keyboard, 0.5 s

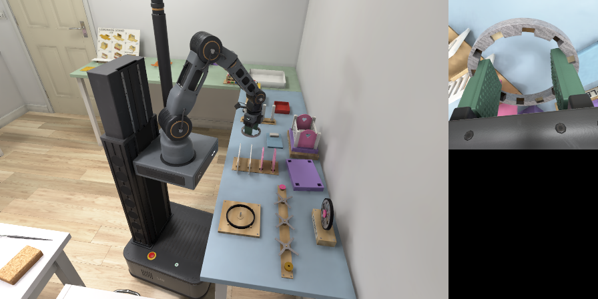R 152 668 1081, -2 100 4, 53 -2 85, 53. Base. Camera 785, 1 59 81, 100 -2 0

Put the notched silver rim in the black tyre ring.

> a18 r14 s120 i2 e5 j2 z2
